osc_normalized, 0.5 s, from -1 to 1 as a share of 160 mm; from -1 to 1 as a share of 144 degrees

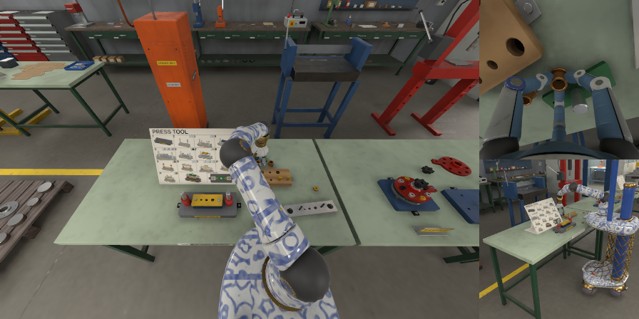R 613 43 876, 0 0 -100, 87 49 0, 21, tips 0 -19 145, 16 8 145, -16 10 145. Base. Head 0 50. Camera 17 151 1604, 65 0 -76, 0 -100 0

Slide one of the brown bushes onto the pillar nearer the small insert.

[-0.004, 0.001, 0.535, 0.000, 0.000, 0.000, 0.91, 0.000, 0.000, 0.000, 0.000, 0.000, 0.000, 0.000, 0.000, 0.000, 0.000, 0.000, 0.000, 0.000, 0.000]
